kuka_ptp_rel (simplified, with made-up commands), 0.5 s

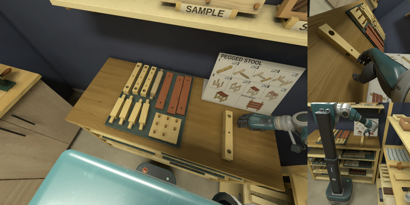R joints 22 57 -27 69 101 -75 -107, 478 -389 932, 17 -1 -99, 1 100 -1, 41, tips 14 19 124, 21 75 125, 4 75 125, -12 76 122, -27 78 109. Torso joints 877. Base. Head 18 60. Camera 117 14 1582, 48 16 -86, 31 -95 0

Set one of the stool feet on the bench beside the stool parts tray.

PTP_REL {A1 -1.07, A2 0.44, A3 -2.58, A4 7.78, A5 -0.48, A6 4.52, A7 6.01}
GRIP(41.5)
